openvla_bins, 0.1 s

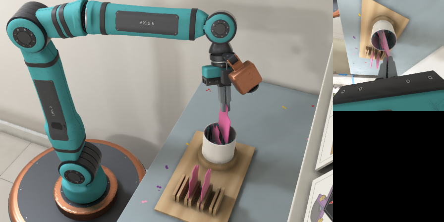R 166 -11 1182, 9 95 29, 98 -13 14, 2. Camera 1869, 0 -74 -67

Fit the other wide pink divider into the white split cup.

128 131 131 128 128 128 0
